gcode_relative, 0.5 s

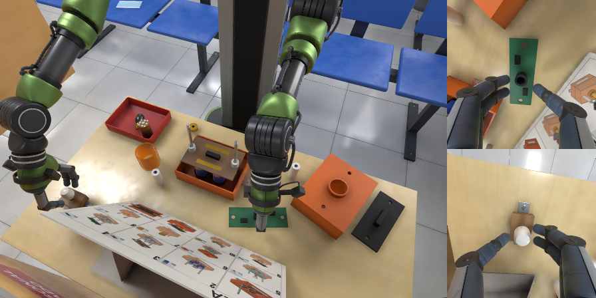R 707 -307 59, -6 -1 -100, -99 -10 6, 38, tips 0 -28 145, 12 26 147, -12 27 147. L 619 182 53, -6 -1 -100, 97 22 -7, 37, tips 0 28 146, 12 -27 146, -12 -27 146. Base. Camera 888 181 693, -54 -17 -82, -28 96 -2

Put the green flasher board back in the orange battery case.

T1 G91 G1 X-1.0 Y-0.2 Z-1.5 A0.3 B-0.3 C0.0 S18.7
T1 M100 (thumb) 0.0 9.9 0.1
T1 M100 (index) 0.0 -8.8 0.1
T1 M100 (middle) 0.0 -9.6 0.1
T2 G91 G1 X0.0 Y0.0 Z0.0 A0.0 B0.0 C0.0 S37.3
